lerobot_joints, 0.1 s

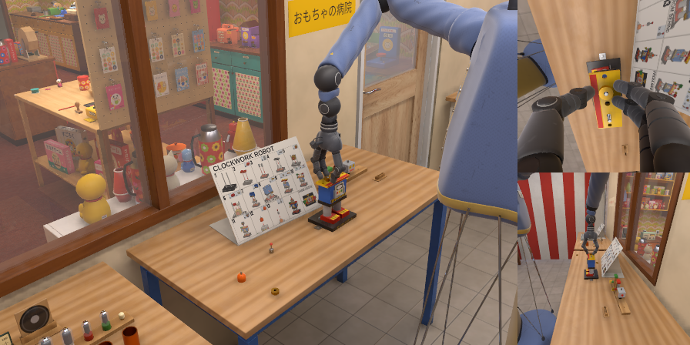R joints 106 38 -130 125 -59 -6 -161, 588 -206 200, 1 0 -100, 88 -48 0, 30, tips 0 -27 177, 15 25 178, -15 26 178. Torso joints 890. Base. Camera 20 1373 1000, 43 -80 -42, -89 -46 -5
{"j1.pos": 106.5, "j2.pos": 38.4, "j3.pos": -129.8, "j4.pos": 125.0, "j5.pos": -58.6, "j6.pos": -5.8, "j7.pos": -160.5, "grip.pos": 20, "thumb_x.pos": 0.0, "thumb_y.pos": -26.8, "thumb_z.pos": 176.8, "index_x.pos": 15.2, "index_y.pos": 25.5, "index_z.pos": 177.7, "middle_x.pos": -15.2, "middle_y.pos": 26.1, "middle_z.pos": 178.5, "t1.pos": 889.6, "forward.pos": 0.0, "left.pos": 0.0, "turn_left.pos": 0.0}

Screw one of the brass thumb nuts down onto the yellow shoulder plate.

{"j1.pos": 106.4, "j2.pos": 38.4, "j3.pos": -129.8, "j4.pos": 125.0, "j5.pos": -58.6, "j6.pos": -5.7, "j7.pos": -160.3, "grip.pos": 16, "thumb_x.pos": 0.0, "thumb_y.pos": -22.8, "thumb_z.pos": 176.8, "index_x.pos": 15.2, "index_y.pos": 22.5, "index_z.pos": 178.7, "middle_x.pos": -15.2, "middle_y.pos": 22.1, "middle_z.pos": 178.5, "t1.pos": 889.6, "forward.pos": 0.0, "left.pos": 0.0, "turn_left.pos": 0.0}
